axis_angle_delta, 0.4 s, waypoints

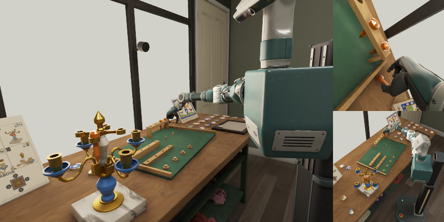R 463 -781 52, -4 -33 -94, 100 -9 -1, 24, tips 15 20 124, 15 74 125, 6 43 75, -10 40 66, -22 39 60. Base. Camera 248 553 399, 19 -96 -19, -98 -18 -4

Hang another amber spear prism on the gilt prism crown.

position: 0.1 -0.4 -3.5; rotation: -0.02 -0.85 -0.53 0.8; gripper: 2.4; thumb: 0.0 0.0 0.0; index: 0.0 0.0 0.0; middle: 0.0 0.0 -0.1; ring: 0.0 0.1 -0.1; little: 0.1 0.0 0.0
base: 0.0 0.0 0.0
